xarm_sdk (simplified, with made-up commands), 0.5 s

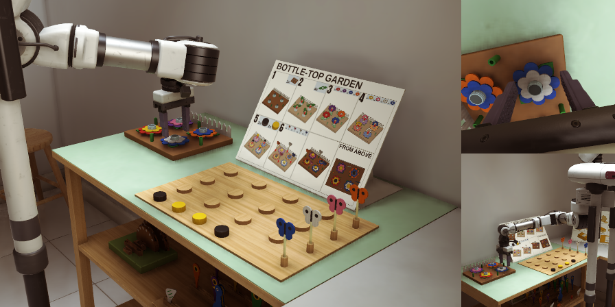R 750 71 72, 1 -1 -100, -98 18 -2, 62. Base. Camera -361 -993 601, 73 57 -37, 61 -79 0
arm.set_servo_cartesian([750.0, 71.5, 71.9, -179.1, -0.3, -100.4])
arm.set_gripper_position(482)
base.move(0.0, 0.0, 0.0)

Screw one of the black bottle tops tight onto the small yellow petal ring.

arm.set_servo_cartesian([664.7, -46.7, 75.2, -179.2, -0.7, -94.1])
arm.set_gripper_position(320)
base.move(-0.1, -0.1, 0.0)
